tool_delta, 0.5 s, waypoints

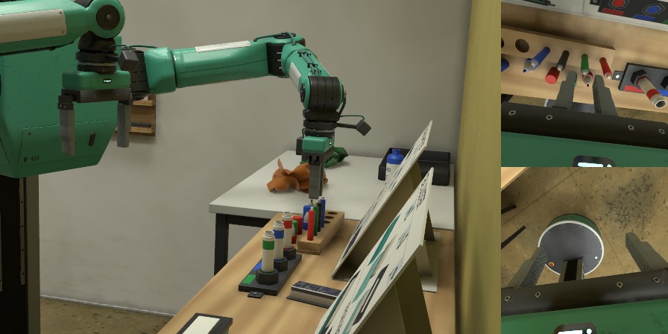R -249 197 1196, 0 100 0, -59 0 -81, 110. L 152 331 1496, 0 100 0, -29 0 -96, 24. Base. Camera 453, 1 19 98, 100 -4 0

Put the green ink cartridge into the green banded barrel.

R500500500 L501500530 B500500500
